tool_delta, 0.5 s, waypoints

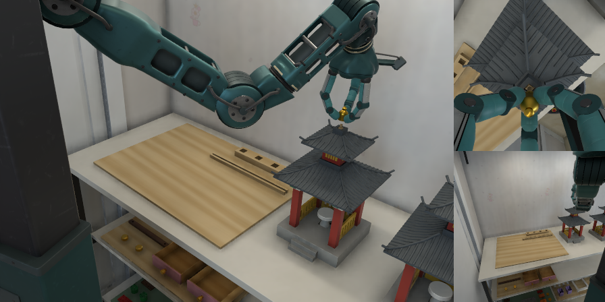R 262 395 863, -3 100 0, -53 -2 -85, 12, tips 0 -14 152, 12 7 152, -13 8 151. Base. Camera 732, 1 50 87, 100 -2 0

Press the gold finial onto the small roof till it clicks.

R501501511500499500488t500509496i489491493m511490493 B500500500
